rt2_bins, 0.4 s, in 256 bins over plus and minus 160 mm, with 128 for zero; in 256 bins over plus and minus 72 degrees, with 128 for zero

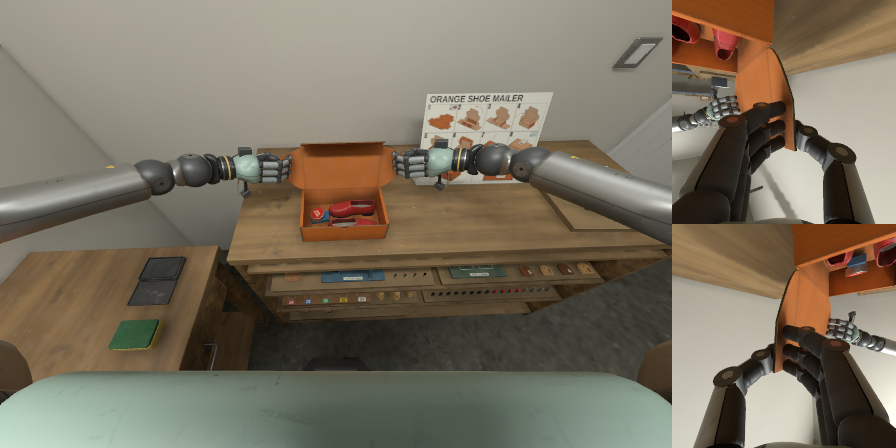R 680 -183 179, 42 85 -32, -90 44 0, 0, tips 0 -12 145, 23 7 147, 0 6 145, -23 3 146. L 665 148 176, 51 -80 -31, 85 53 0, 1, tips 0 13 144, 23 -7 147, 0 -5 146, -23 -4 145. Base. Head 0 53. Camera 131 0 594, 60 0 -80, 0 -100 0

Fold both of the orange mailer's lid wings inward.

0 95 148 132 130 127 86 255 128 128 128 128 129 128 128 128 128 128 127 127 98 104 132 127 126 170 255 128 128 128 128 127 128 128 128 128 128 129 128 128 128 128 128 128
